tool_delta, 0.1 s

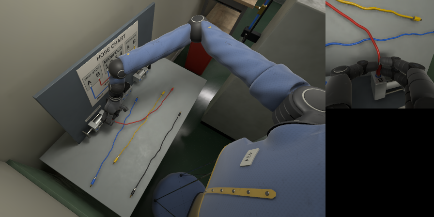R -170 937 427, -15 95 -28, -47 -32 -82, 3, tips 0 -15 158, 15 9 161, -15 12 160. Base. Camera 1011, 13 86 49, 99 -15 0

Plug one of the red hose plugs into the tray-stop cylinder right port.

R493499500500500500497t500518488i500486490m500484491
